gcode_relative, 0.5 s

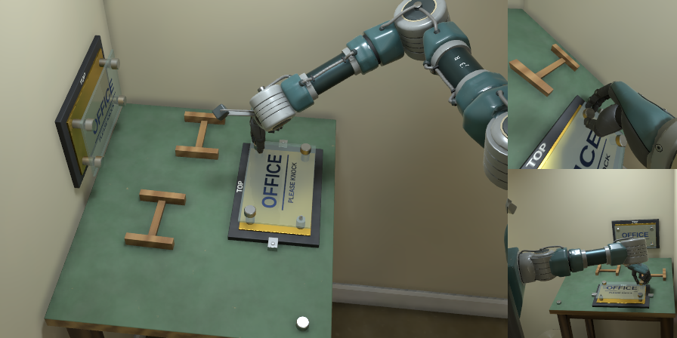R 361 -598 907, 1 1 -100, -17 -99 -1, 16, tips 14 31 124, 25 61 125, 7 62 125, -10 43 56, -22 42 51. Base. Camera 597 399 1919, -15 -67 -73, -98 21 1

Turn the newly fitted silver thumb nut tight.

G91 G1 X0.1 Y1.2 Z-0.4 A0.0 B-0.1 C-46.6 S0.9
M100 (thumb) 1.4 0.5 -0.8
